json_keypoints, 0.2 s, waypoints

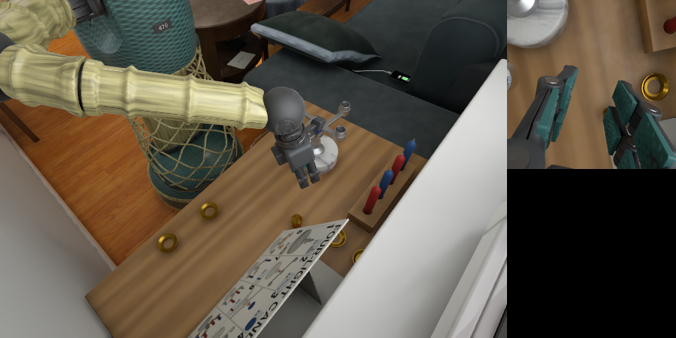R 835 9 146, 8 23 -97, 94 -33 0, 40. Base. Camera 1131 -318 752, -51 32 -80, 62 78 -9
{"arm": {"points": [825.2, -18.8, 262.6, 806.7, 19.2, 146.4, 863.0, -0.5, 146.3]}, "base": [0.0, 0.0, 0.000]}

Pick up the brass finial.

{"arm": {"points": [842.1, -27.5, 252.4, 816.9, -1.6, 134.2, 875.4, -13.3, 134.2]}, "base": [0.1, 0.0, 0.000]}
